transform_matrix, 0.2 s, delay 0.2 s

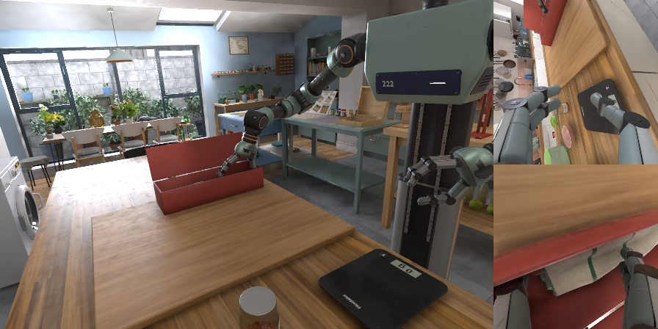R 452 -471 75, 37 -11 -92, 89 -26 38, 126, tips 0 -76 145, 12 74 147, -12 74 147. L 360 142 186, 55 -65 -52, -41 33 -85, 44, tips 0 31 146, 12 -30 147, -12 -30 147. Base. Camera 1006 386 463, -55 -78 -31, -80 59 -6
right matrix: 0.280 0.888 0.365 0.452 0.960 -0.258 -0.109 -0.471 -0.003 0.381 -0.924 0.075; gripper: 0.126; thumb: 0.000 -0.076 0.145; index: 0.012 0.074 0.147; middle: -0.012 0.074 0.147
left matrix: -0.724 -0.412 0.553 0.360 -0.684 0.332 -0.649 0.142 0.084 -0.849 -0.522 0.186; gripper: 0.044; thumb: 0.000 0.031 0.146; index: 0.012 -0.030 0.147; middle: -0.012 -0.030 0.147
base: 0.000 0.000 0.000

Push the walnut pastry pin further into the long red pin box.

right matrix: 0.281 0.789 0.546 0.462 0.960 -0.231 -0.160 -0.470 -0.001 0.569 -0.822 0.088; thumb: 0.000 -0.075 0.146; index: 0.012 0.073 0.147; middle: -0.012 0.074 0.146
left matrix: -0.724 -0.412 0.553 0.360 -0.684 0.331 -0.649 0.142 0.084 -0.849 -0.522 0.186
